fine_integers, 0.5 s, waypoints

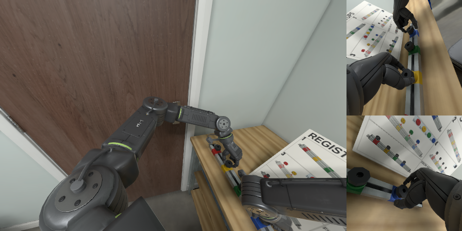R 419 -62 53, 0 0 -100, 62 -78 0, 30, tips 13 10 104, 13 69 105, 5 36 62, -8 34 55, -18 33 50. L 529 107 53, 0 -1 -100, 4 100 -1, 13, tips 21 -23 104, 12 -59 105, 6 -37 53, -8 -34 48, -18 -34 43. Base. Camera 118 64 550, 57 59 -57, 71 -70 0
41878,-6159,5292,29629,10356,-10,3035,1260,965,10446,1261,6885,10546,540,3634,6234,-839,3370,5532,-1820,3307,5003,52858,10734,5339,647,31388,-191,1295,2141,-2255,10381,1189,-5878,10530,565,-3741,5299,-789,-3417,4783,-1779,-3390,4342,0,0,0

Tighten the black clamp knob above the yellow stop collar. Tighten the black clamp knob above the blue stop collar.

41834,-6149,5323,29614,10379,13,3092,1277,956,10444,1257,6879,10548,541,3691,6182,-840,3366,5579,-1801,3317,5007,52679,10738,5362,2894,31259,-86,3,1394,-4444,9593,1682,-3219,9545,566,-3745,5284,-889,-3517,4683,-1771,-3462,4277,3,-4,-3
